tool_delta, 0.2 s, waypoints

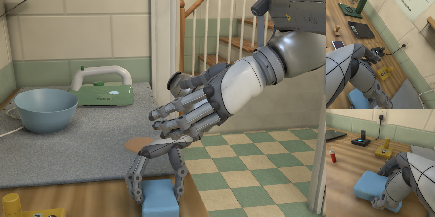R -14 395 602, -7 87 -49, -98 -16 -15, 57, tips 12 12 134, 25 85 136, 6 85 136, -11 85 131. L 16 173 557, -81 36 45, 37 -28 89, 104, tips 9 10 133, 25 -112 135, 6 -113 135, -11 -113 131. Camera 409, 0 32 95, 100 0 0

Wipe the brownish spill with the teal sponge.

R500500500500500500480t502522497i499489498m500495499r500496500 L500500500500500500500
